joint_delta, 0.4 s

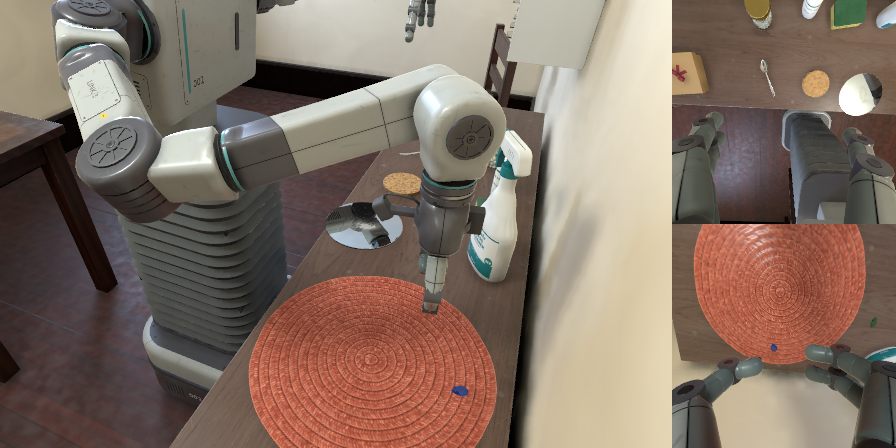R joints 77 42 -56 78 70 -105 -71, 683 -374 174, 1 0 -100, -17 98 0, 40, tips 0 -29 129, 12 28 130, -12 28 131. L joints 101 55 -68 100 -83 114 -43, 487 249 346, 1 0 -100, 0 -100 0, 126, tips 0 75 145, 12 -74 147, -12 -74 147. Torso joints 238. Camera 730 -813 600, -31 74 -60, 92 39 0

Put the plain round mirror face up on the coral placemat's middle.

R459457535445450495467499t500500500i500500500m500500500 L436480535479462511486500 T533
